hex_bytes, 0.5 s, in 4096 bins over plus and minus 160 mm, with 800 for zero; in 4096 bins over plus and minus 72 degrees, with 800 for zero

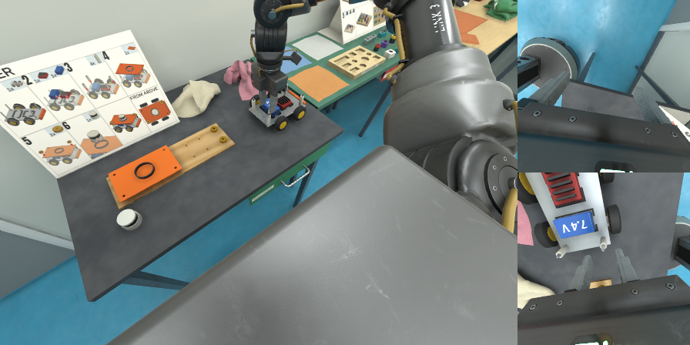R 29 433 538, 0 100 1, 62 0 -79, 39. L -558 363 21, 0 100 0, -65 0 76, 110. Base. Head -36 58. Camera 1325, 0 84 54, 100 0 0

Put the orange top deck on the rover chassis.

4417367717FE7F864C811800800800800800800000800800800800800
